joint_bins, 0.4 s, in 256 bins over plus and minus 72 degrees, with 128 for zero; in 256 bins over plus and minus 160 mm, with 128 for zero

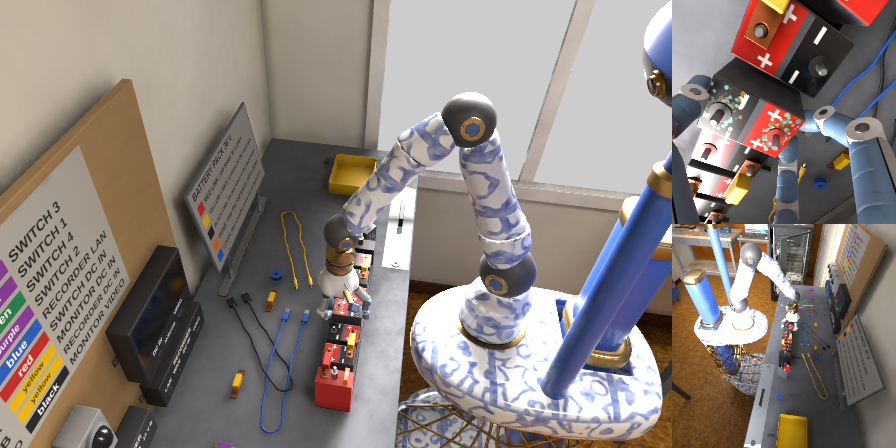R joints 29 20 36 129 -22 35 24, 411 19 111, 3 -1 -100, 100 0 3, 54, tips 0 -70 147, 13 12 144, -13 12 143. Torso joints 556. Base. Camera 304 771 1075, 11 -73 -67, -99 -16 2

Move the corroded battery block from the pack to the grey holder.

145 113 144 121 145 148 113 61 128 135 127 124 125 126 133 124 125 128 128 128 128
